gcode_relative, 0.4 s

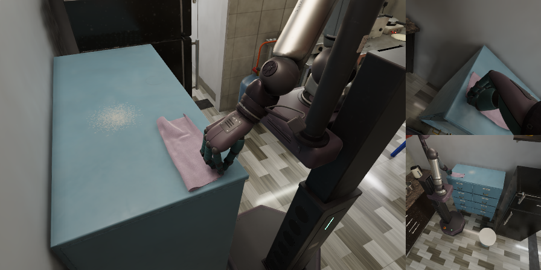R -47 406 1144, 3 3 -100, -4 100 2, 0, tips 15 38 125, 21 52 126, 4 51 126, -12 55 121, -27 54 110. Camera -372 610 1575, 68 -32 -66, -41 -91 2

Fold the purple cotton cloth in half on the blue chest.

G91 G1 X0.2 Y6.9 Z15.6
M100 (thumb) 0.6 6.7 -1.7
M100 (index) -0.3 -2.5 -1.0
M100 (middle) -0.2 -2.5 -1.1
M100 (ring) 0.0 -6.7 0.1
M100 (little) 0.0 -1.8 0.0
